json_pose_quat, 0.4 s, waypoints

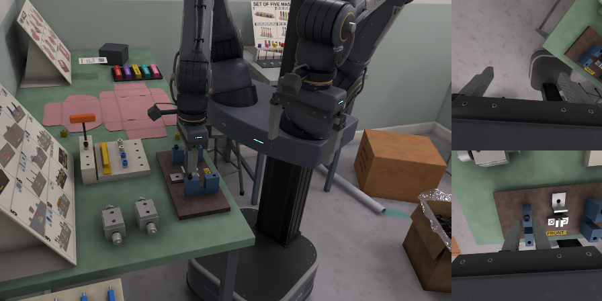R 444 44 113, 1 0 -100, -48 -87 0, 22. L 433 318 287, 0 0 -100, 0 -100 0, 110. Base. Camera 994 593 633, -67 -53 -52, -66 75 7
{"right": {"position": [0.444, 0.044, 0.113], "rotation": [0.001, -0.968, 0.250, -0.003], "gripper": 0.022}, "left": {"position": [0.433, 0.318, 0.287], "rotation": [0.001, 1.000, 0.000, -0.001], "gripper": 0.110}, "base": [0.000, 0.000, 0.000]}

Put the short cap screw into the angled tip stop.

{"right": {"position": [0.444, 0.044, 0.125], "rotation": [-0.001, -0.968, 0.251, 0.001]}, "left": {"rotation": [0.000, 1.000, 0.000, 0.000]}}
